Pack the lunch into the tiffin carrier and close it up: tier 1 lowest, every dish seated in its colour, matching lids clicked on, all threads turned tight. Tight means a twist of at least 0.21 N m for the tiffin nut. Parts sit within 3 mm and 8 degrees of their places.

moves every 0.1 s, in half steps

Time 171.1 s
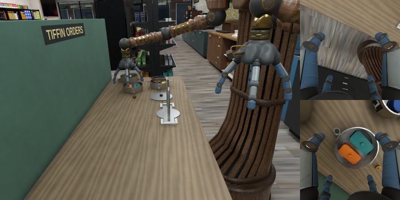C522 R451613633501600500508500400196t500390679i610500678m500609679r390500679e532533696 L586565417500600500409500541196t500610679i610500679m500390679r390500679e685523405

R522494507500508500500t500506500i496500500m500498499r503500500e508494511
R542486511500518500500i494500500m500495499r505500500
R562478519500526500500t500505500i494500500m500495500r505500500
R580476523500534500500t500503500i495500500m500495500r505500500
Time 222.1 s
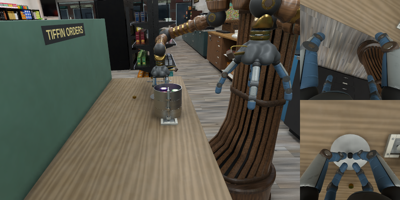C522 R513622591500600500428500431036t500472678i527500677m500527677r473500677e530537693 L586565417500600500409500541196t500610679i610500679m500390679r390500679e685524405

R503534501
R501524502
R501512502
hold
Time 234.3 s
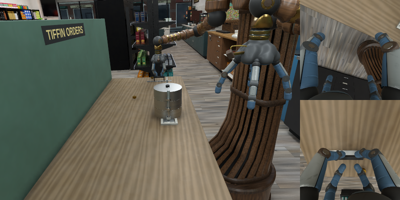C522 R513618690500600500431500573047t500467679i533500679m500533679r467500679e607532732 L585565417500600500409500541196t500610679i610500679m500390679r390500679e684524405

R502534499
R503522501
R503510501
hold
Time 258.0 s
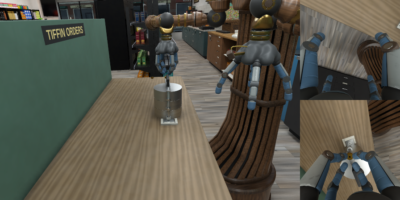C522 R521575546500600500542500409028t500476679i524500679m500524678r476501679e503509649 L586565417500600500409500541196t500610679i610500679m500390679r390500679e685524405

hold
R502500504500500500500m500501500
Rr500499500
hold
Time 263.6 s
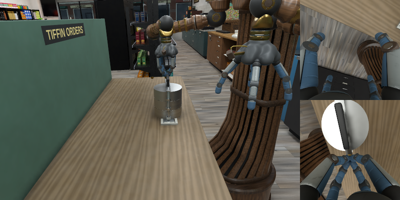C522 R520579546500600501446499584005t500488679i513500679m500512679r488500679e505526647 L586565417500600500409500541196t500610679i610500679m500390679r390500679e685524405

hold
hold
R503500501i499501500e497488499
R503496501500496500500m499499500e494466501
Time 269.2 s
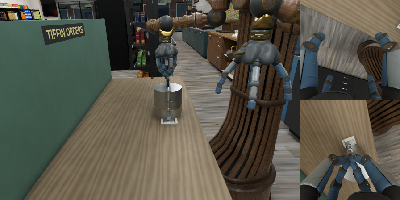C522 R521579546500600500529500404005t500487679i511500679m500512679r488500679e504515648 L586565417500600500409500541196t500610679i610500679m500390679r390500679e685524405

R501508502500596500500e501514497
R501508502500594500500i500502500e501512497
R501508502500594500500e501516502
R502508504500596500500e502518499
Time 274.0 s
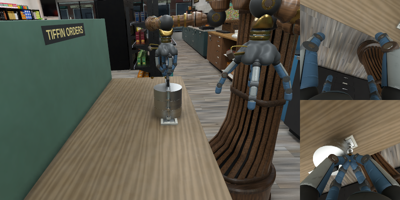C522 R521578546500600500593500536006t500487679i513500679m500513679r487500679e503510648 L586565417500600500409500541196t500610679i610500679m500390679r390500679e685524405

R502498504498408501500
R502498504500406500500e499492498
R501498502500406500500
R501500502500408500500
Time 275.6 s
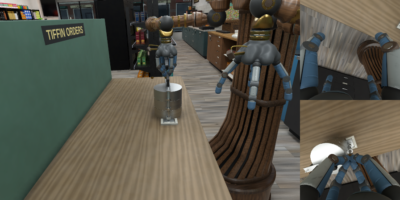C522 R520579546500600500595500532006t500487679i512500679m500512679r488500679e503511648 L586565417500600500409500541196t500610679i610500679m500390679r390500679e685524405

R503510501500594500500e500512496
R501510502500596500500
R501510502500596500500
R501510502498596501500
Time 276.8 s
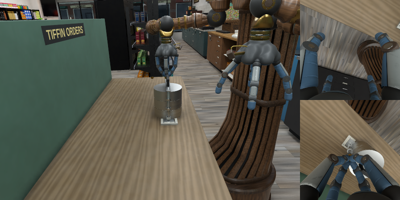C522 R521579546500600500486500401006t500487679i512499679m500512679r488500679e504517648 L586565417500600500409500541196t500610679i610500679m500390679r390500679e685524405

R501510502500594500500e502522499
R501510502500594500500i499503500e501518502
R501510502500596500500e502520499
R501510502500596500500e502520499
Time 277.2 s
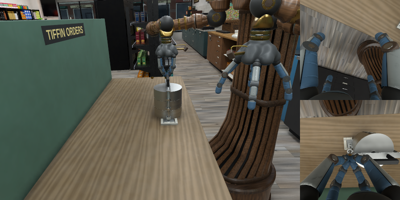C522 R521579546500600500419500441006t500487679i511499679m500512679r488500679e504520648 L586565417500600500409500541196t500610679i610500679m500390679r390500679e685524405

R501510502500596500500e502518499
R501510502500596500500i500503500e502518499
R501510502500594500500e503522496
R501510502500594500500e503524501
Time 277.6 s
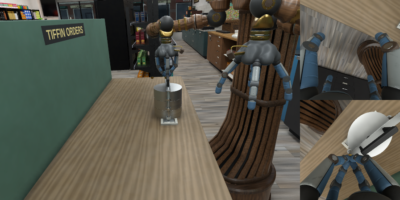C522 R521579546500600501400500507006t500487679i511500679m500512679r488500679e504523647 L586565417500600500409500541196t500610679i610500679m500390679r390500679e685524405

R501510502498596501500i500503500e504522498
R501510502498596501500i500501500e504520498
R501510502500596500500e504524498
R501510502499596498500e505526497
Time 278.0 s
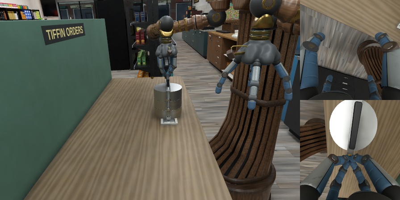C522 R521579546500600500430500571006t500487679i512500679m500512679r488500679e505526647 L586565417500600500409500541196t500610679i610500679m500390679r390500679e685524405

R503510501500574500500
R503510501500536500500
hold
hold
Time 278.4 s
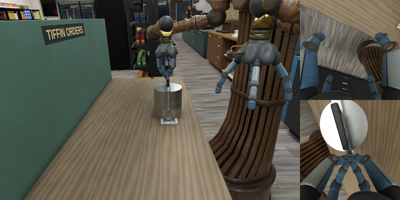C522 R521579546500600501449500586006t500487679i512500679m500512679r488500679e505528647 L586565417500600500409500541196t500610679i610500679m500390679r390500679e685524405

R501504502e497488504
R501498502498496501500e495470507
R501496502498470501500e494458506
R504494503500440500500i499500500
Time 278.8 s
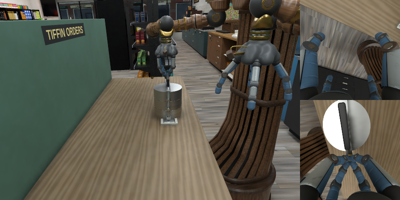C522 R520579546500600500435499576006t500487679i512500679m500513679r487500679e504522647 L585565417500600500409500541196t500610679i610500679m500390679r390500679e685524405

R502494504500424500500e497482499
R502496504500416500500
R502498504500410500500e498488501
R501500502499408498500
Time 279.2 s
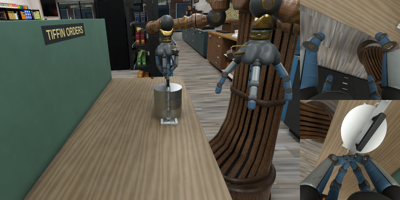C522 R521578546500600500402500521006t500487679i512500680m500513679r487500679e504519648 L586565417500600500409500541196t500610679i610500679m500390679r390500679e685524405

R501500502499408498500e499490498
R502500504500408500500
R502498504498408501500
R501498502498408501500e499488498
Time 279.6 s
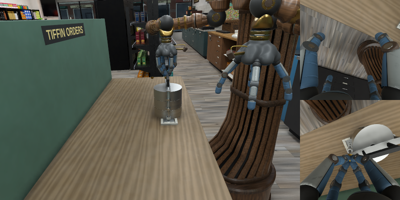C522 R521578546500600500412500453006t500487679i512500680m500513679r487500679e504517648 L586565417500600500409500541196t500610679i610500679m500390679r390500679e685524405

R501498502500408500500
R501498502500408500500
R502500504500408500500e499492498
R502500504500408500500
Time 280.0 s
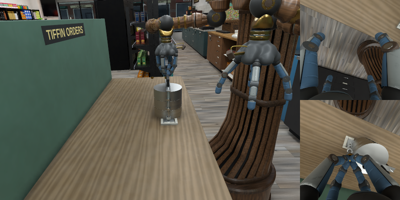C522 R520578546500600500464500407006t500487679i512500680m500513679r487500679e504515648 L586565417500600500409500541196t500610679i610500679m500390679r390500679e685524405

R502498504500406500500
R503498501500406500500e498492496
R501500502500408500500
R501500502500408500500
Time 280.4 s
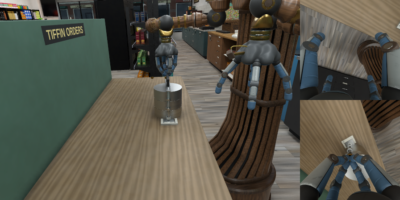C522 R521578546500600500533500406006t500487679i512500680m500513679r487500679e504513648 L586565417500600500409500541196t500610679i610500679m500390679r390500679e685524405

R502500504498408501500e500494500
R502498504498408501500
R502498504501408502500e498490496
R501498502501408502500
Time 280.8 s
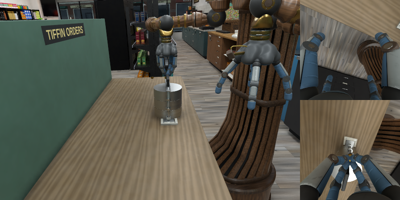C522 R521578546500600500587500450006t500487679i512500680m500513679r487500679e503512648 L586565417500600500409500541196t500610679i610500679m500390679r390500679e685524405

R501500502500408500500e499496498
R501500502500408500500
R502498504498408501500e500492500
R504498503498406501500
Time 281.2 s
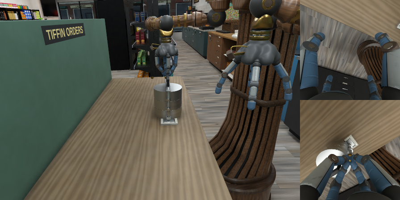C522 R521578546500600500598500518006t500487679i512500680m500513679r487500679e503510648 L586565417500600500409500541196t500610679i610500679m500390679r390500679e685524405

R502498504500406500500
R501498502500408500500e499494498
R501500502500408500500
R502500504500408500500
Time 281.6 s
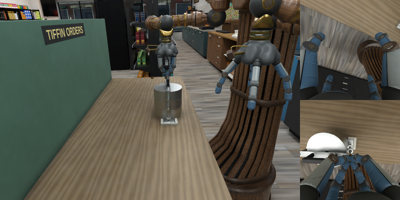C522 R521578546500600500562500578006t500487679i512500680m500513679r487500679e503509648 L586565417500600500409500541196t500610679i610500679m500390679r390500679e685524405

R502500504500408500500e499496503
R502500504500408500500
R502504504500414500500
R501508502500446500500
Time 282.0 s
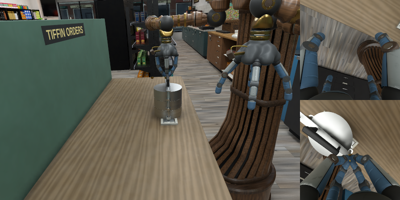C522 R521579546500600500503500600006t500487679i512500679m500513679r488500679e503509648 L586565417500600500409500541196t500610679i610500679m500390679r390500679e685524405

R501510502500488500500
R501510502500538500500e499502498
R501510502498576501500e500504500
R501510502498592501500e501514497
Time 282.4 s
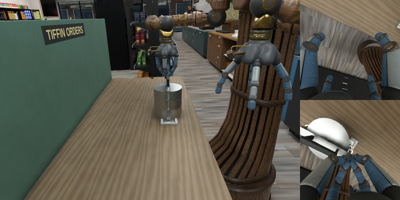C522 R521579546499600500536500593006t500487679i512500679m500512679r488500679e503509648 L586565417500600500409500541196t500610679i610500679m500390679r390500679e685524405

R502510504499596498500e501516502
R501510502499596498500e501518497
R501510502500596500500e500516500
R503510501500596500500e500512496
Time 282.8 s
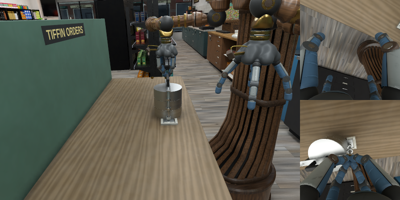C522 R520579546500600500588500547006t500487679i512500679m500512679r488500679e503511648 L586565417500600500409500541196t500610679i610500679m500390679r390500679e685524405

R503510501500594500500e500512496
R503510501500594500500e500514496
R501510502500596500500e501520497
R501510502498596501500e502520499
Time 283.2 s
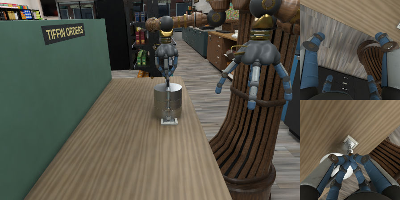C522 R520579546500600501598500479006t500487679i512499679m500512679r488500679e503513648 L586565417500600500409500541196t500610679i610500679m500390679r390500679e685524405

R503510501498596501500i500501499e501516502
R503510501500596500500e500512496
R501510502500596500500e501518497
R501510502500594500500i500501500m499500500e501516497
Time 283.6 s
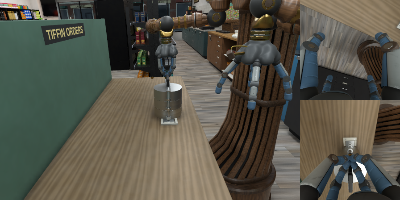C522 R521579546500600500560500420005t500487679i513499678m501511678r489500679e504515648 L586565417500600500409500541196t500610679i610500679m500390679r390500679e685524405

R502510504500594500500i499501500r499500500e501514497
R502510504500596500500e501518502
R501510502499596498500e502520499
R501510502500596500500r500501501e501518497
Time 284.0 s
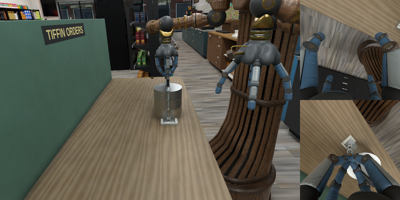C522 R521579546500600500494500400005t500487679i512499678m500511678r488500678e504517648 L586565417500600500409500541196t500610679i610500679m500390679r390500679e685524405

R501510502500596500500e502518495
R501510502500596500500e502516495
R501510502500596500500e502518495
R501510502499594498500r499501501e503520496
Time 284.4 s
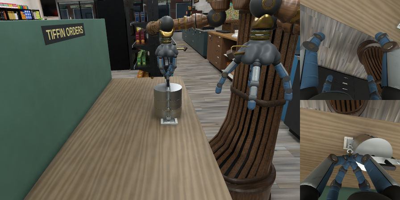C522 R520579546499600500430500428006t500487679i512499678m500512678r489500679e504519648 L586565417500600500409500541196t500610679i610500679m500390679r390500679e685524405

R502510504499594498500
R504510503500596500500
R503510501500596500500e503522496
R503510501499596498500e504522498
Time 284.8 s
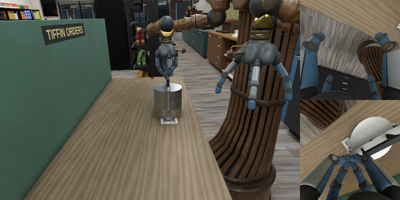C522 R521579546500600500400500491006t500487679i512499679m500512679r489500679e505523647 L586565417500600500409500541196t500610679i610500679m500390679r390500679e685524405

R501510502499596498500e504522498
R501510502500594500500e503520496
R503510501500594500500r499500500e504524498
R503510501498596501500e505526497
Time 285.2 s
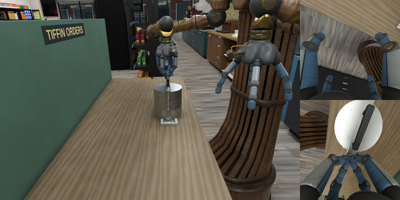C522 R520579546500600500418500557006t500487679i512499678m500512679r488501679e505526647 L586565417500600500409500541196t500610679i610500679m500390679r390500679e685524405

R502510504498596501500e505526497
R504510503500574500500r499499501e504522498
R503510501499536498500e503512496
Rr500499501e502508499
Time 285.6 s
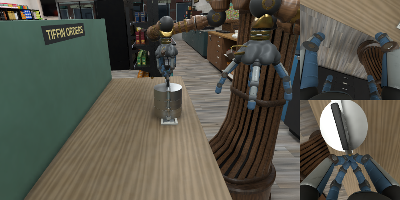C522 R520579546500600500449500586006t500487679i512500678m500512679r488500679e506529647 L586565417500600500409500541196t500610679i610500679m500390679r390500679e685524405

hold
R503510501500502500500
hold
hold
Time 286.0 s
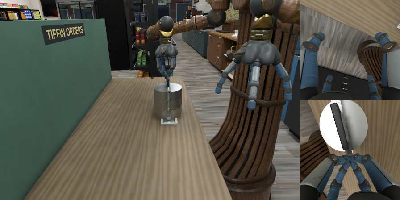C522 R521579546500600501449499586006t500487679i512500679m501512679r488501679e505529646 L586565417500600500409500541196t500610679i610500679m500390679r390500679e685524405

R501504502e499494503
R501498502498496501500e496470505
R504496503498468501500e494458506
R504496503500440500500i499500500
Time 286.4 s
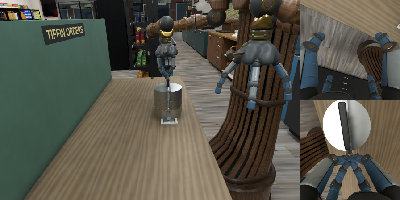C522 R521579546500600500435499576007t500487679i513500679m500513679r488500679e505523647 L585565417500600500409500541196t500610679i610500679m500390679r390500679e685524405

R502494504500426500500e496478502
R502496504499416498500
R502498504499410498500
R501500502500408500500r501500499e498490496
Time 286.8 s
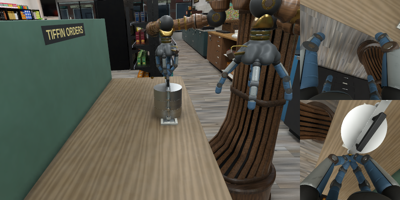C522 R521579546500600500402500521007t500487679i513500679m500513679r488500680e504520648 L586565417500600500409500541196t500610679i610500679m500390679r390500679e685524405

R501500502500408500500
R501498502500408500500e498488496
R501498502500408500500
R502498504498408501500e499488503
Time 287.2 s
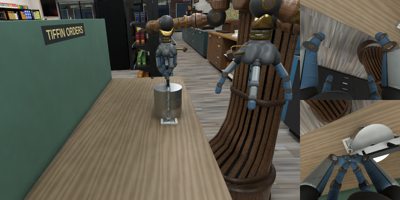C522 R521578546500600500412500453007t500487679i513500679m500513679r488500679e504518648 L586565417500600500409500541196t500610679i610500679m500390679r390500679e685524405

R502500504498408501500
R501500502500408500500
R501498502500406500500e498488496
R501498502500406500500
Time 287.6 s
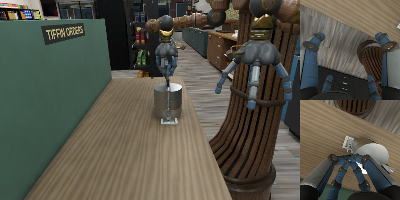C522 R520578546500600500464500407007t500487679i513500679m500513679r488500679e504515648 L586565417500600500409500541196t500610679i610500679m500390679r390500679e685524405

R502500504500408500500
R504500503500408500500e499496498
R502498504500408500500
R502498504500408500500e499490494
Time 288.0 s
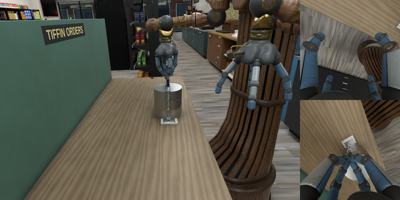C522 R521578546500600500533500406007t500487679i513500679m500513679r488500679e504514648 L586565417500600500409500541196t500610679i610500679m500390679r390500679e685524405

R501500502500408500500
R501500502498408501500e500492496
R501498502498408501500
R502498504500406500500
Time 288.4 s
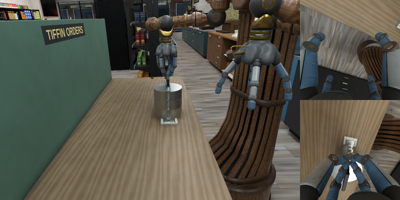C522 R521578546500600500587500450007t500487679i513500679m500513679r488500679e504512648 L586565417500600500409500541196t500610679i610500679m500390679r390500679e685524405

R502500504500406500500e499492494
R501500502498408501500
R501498502498408501500
R502498504500408500500e499494498
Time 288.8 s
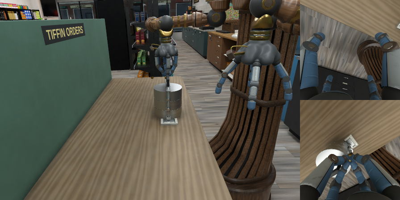C522 R521579546500600500598500519007t500487679i513500679m500513679r487500679e503511648 L586565417500600500409500541196t500610679i610500679m500390679r390500679e685524405

R502498504500408500500
R501498502498408501500e500492496
R501500502498408501500
R502498504500408500500
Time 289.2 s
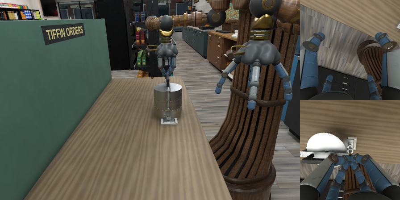C522 R521579546500600500563500578007t500487679i513500679m500513679r487500679e503510648 L586565417500600500409500541196t500610679i610500679m500390679r390500679e685524405

R502500504500408500500e499494498
R502502504498406501500
R502504504500414500500
R504510503500448500500
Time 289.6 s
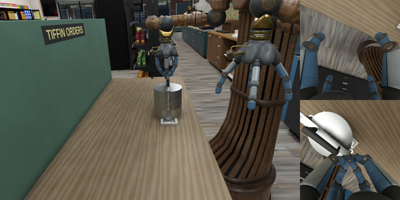C522 R521579546500600500503500600006t500487679i512500679m500513679r488500679e503509648 L586565417500600500409500541196t500610679i610500679m500390679r390500679e685524405

R501516502500488500500
R501516502500536500500e500508496
R501516502500576500500e499510503
R501516502500592500500e500518500
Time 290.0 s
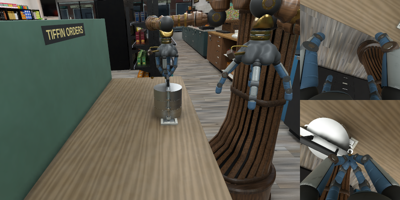C522 R521579546500600500536500593006t500487679i512500679m500512679r488500678e503509648 L586565417500600500409500541196t500610679i610500679m500390679r390500679e685524405

R501516502500596500500e500520500
R501516502500596500500e500516500
R501516502498596501500r500500501e501516502
R501516502500596500500e501520497
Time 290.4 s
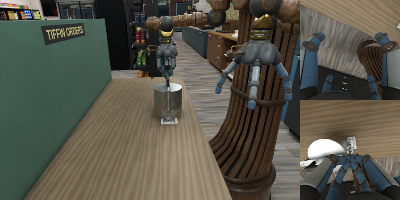C522 R521579546500600500588500547006t500487679i512500679m500512679r488500679e503511648 L586565417500600500409500541196t500610679i610500679m500390679r390500679e684524405

R501516502500594500500m500499501e501522497
R501516502500594500500e501520497
R502516504500596500500e501520502
R501516502500596500500e501518497
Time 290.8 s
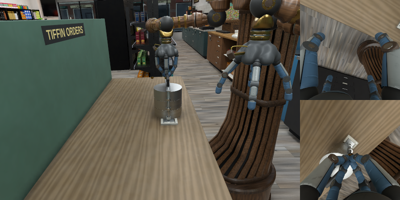C522 R521579546500600500598500479005t500487679i512499679m501511679r489499679e504514648 L586565417500600500409500541196t500610679i610500679m500390679r390500679e684524405

R501516502500596500500i500502500e502520495
R501518502500596500500r499501500e502522499
R502518504500596500500m499501500e502520499
R502516504500596500500e502520499
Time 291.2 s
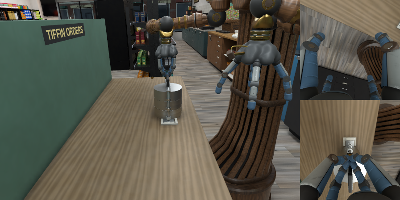C522 R521580546500600500560500420005t500486680i512499678m500511678r488499678e504516648 L586565417500600500409500541196t500610679i610500679m500390679r390500679e684524405

R501516502500596500500i500503501e502520495
R501516502500594500500i500503501m499501501
R502516504502594499500
R502516504502596499500i501503502m500501501r500501501e502520495
